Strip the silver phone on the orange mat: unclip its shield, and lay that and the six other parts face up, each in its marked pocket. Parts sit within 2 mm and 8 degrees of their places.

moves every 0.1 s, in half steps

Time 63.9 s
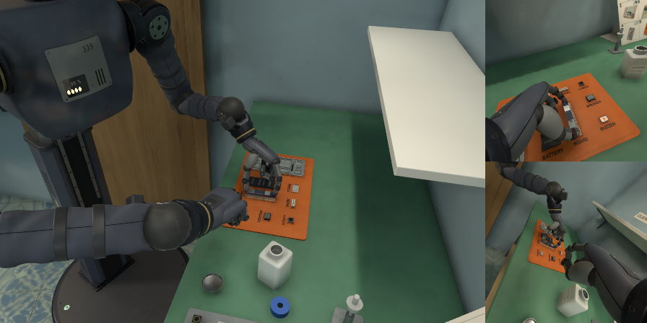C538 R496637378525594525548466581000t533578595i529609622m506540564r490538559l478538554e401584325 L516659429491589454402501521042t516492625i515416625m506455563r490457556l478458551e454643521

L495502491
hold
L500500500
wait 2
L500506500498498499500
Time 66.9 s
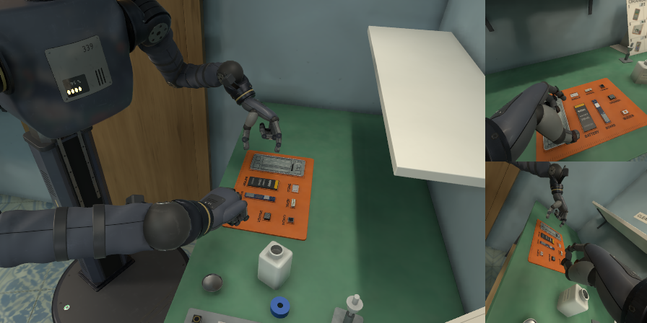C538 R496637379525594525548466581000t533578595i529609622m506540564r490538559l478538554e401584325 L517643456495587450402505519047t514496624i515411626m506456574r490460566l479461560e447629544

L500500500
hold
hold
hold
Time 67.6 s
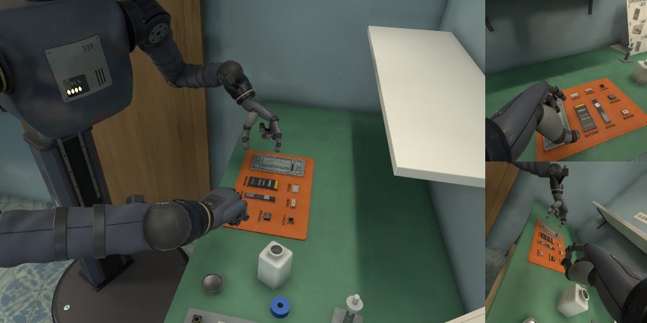C538 R496637379525594525548466581000t533578595i529609622m506540564r490538559l478538554e401584325 L517643456495587450402505519047t514496624i515411626m506456574r490460566l479461560e448629544

done
